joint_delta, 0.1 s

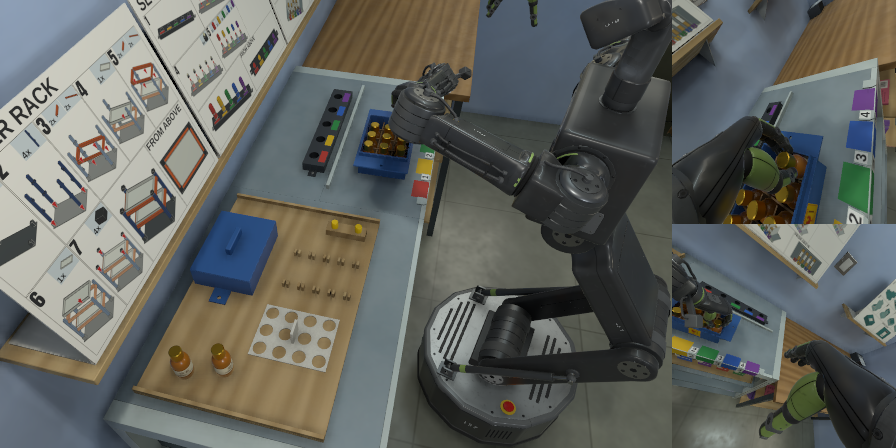R joints 47 99 -1 124 103 -93 34, 313 -374 1167, 0 0 -100, 100 0 0, 96, tips 15 -12 123, 21 106 124, 4 106 125, -13 107 122, -28 104 102. L joints 101 -1 -108 89 58 -54 77, 491 -162 931, 9 -5 -99, -86 50 -10, 19, tips 15 -28 125, 24 -61 125, 6 -63 125, -10 -42 61, -22 -40 55. Torso joints 389. Base. Camera 112 956 1778, 32 -58 -75, -88 -48 0

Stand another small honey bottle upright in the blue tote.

R500499500500500499501500 L460504509498458489502485t500494499i500502499m500503499r500500500l501500499 B500500500
